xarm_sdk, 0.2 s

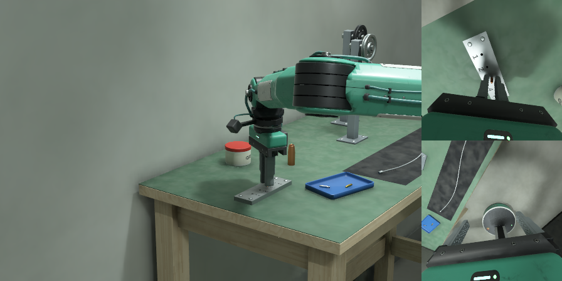R 577 25 311, 0 0 -100, 0 -100 0, 110. L 466 680 28, -1 0 -100, 97 24 -1, 14. Camera -1054 969 599, 95 -10 -29, -11 -99 -1
right.set_servo_cartesian([577.2, 24.7, 310.9, 179.9, 0.1, 0.0])
right.set_gripper_position(850)
left.set_servo_cartesian([466.2, 679.8, 27.9, -179.5, -0.1, 104.0])
left.set_gripper_position(108)

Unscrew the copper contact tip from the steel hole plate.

right.set_servo_cartesian([577.3, 24.5, 310.9, 180.0, 0.1, 0.0])
left.set_servo_cartesian([466.5, 679.6, 28.0, -179.4, 0.0, 78.0])
